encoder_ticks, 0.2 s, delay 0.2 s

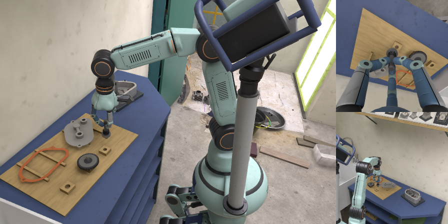R joints -18 5 96 -4 67 -57, 421 130 1004, 2 0 -100, 23 97 0, 8, tips 0 -12 146, 9 6 145, -11 6 146. Torso joints 153. Base. Camera 86 788 1607, 12 -80 -59, -97 -23 11
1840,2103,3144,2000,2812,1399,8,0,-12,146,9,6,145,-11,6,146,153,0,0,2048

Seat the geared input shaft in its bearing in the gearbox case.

1975,2077,3100,2031,2878,1387,14,0,9,133,-16,-8,126,16,-10,125,153,0,0,2048
